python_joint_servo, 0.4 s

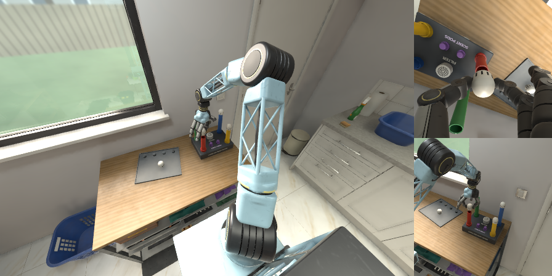R joints 38 37 34 99 -21 53 -111, 717 -137 275, -2 6 -100, -43 90 6, 36, tips 0 -31 175, 30 96 176, 0 29 177, -30 94 177. Torso joints 583. Base. Camera 14 168 939, 65 -31 -69, -43 -90 0
arm.servo_j([0.656, 0.642, 0.595, 1.722, -0.366, 0.928, -1.936])
arm.gripper.move(0.036)
arm.move_thumb(0.000, -0.031, 0.175)
arm.move_index(0.030, 0.096, 0.176)
arm.move_middle(0.000, 0.029, 0.177)
arm.move_ring(-0.030, 0.094, 0.177)
torso.move(0.583)
base.move(0.000, 0.000, 0.000)

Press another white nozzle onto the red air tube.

arm.servo_j([0.654, 0.653, 0.589, 1.730, -0.374, 0.909, -1.932])
arm.gripper.move(0.022)
arm.move_thumb(0.000, 0.002, 0.162)
arm.move_middle(0.000, -0.021, 0.152)
